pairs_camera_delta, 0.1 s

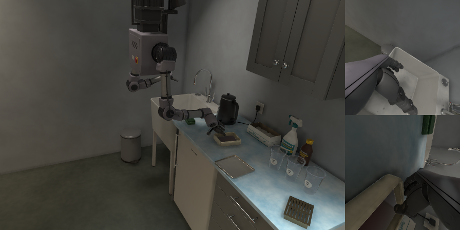R 374 138 1822, 77 55 33, -26 -20 94, 33, tips 15 23 125, 23 71 126, 5 71 125, -13 71 122, -33 72 109. L -3 -297 2267, 67 36 65, 74 -27 -61, 96, tips 15 12 123, 26 -105 124, 5 -106 125, -16 -106 122, -40 -102 103. Base. Camera 914, 5 -90 -43

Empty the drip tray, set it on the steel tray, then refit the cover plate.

R: position x=+0 y=+0 z=+0 grip=-10 thumb thumb_x=+0 thumb_y=+7 thumb_z=+0 index index_x=-1 index_y=-6 index_z=+0 middle middle_x=+0 middle_y=-4 middle_z=+1 ring ring_x=+0 ring_y=-5 ring_z=+0 little little_x=+1 little_y=-5 little_z=+0 | L: position x=+0 y=+0 z=+0
